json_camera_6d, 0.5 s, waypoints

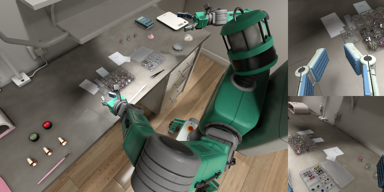R 197 -396 895, -99 13 -7, -14 -81 56, 116. L -172 4 785, -59 -31 75, 77 -50 40, 27. Base. Camera 749, 6 -58 -81
{"right": {"position": [0.197, -0.396, 0.895], "rotation": [-0.013, -0.567, -0.823, -0.144, -0.814, 0.563], "gripper": 0.116}, "left": {"position": [-0.172, 0.004, 0.785], "rotation": [-0.248, -0.808, -0.534, 0.771, -0.498, 0.396], "gripper": 0.027}, "base": [0.000, 0.000, 0.000]}

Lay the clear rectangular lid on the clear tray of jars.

{"right": {"position": [0.197, -0.397, 0.895], "rotation": [-0.012, -0.566, -0.824, -0.144, -0.815, 0.562], "gripper": 0.116}, "left": {"position": [-0.197, 0.065, 0.769], "rotation": [-0.442, -0.736, -0.513, 0.521, -0.676, 0.520], "gripper": 0.027}, "base": [0.000, 0.000, 0.000]}
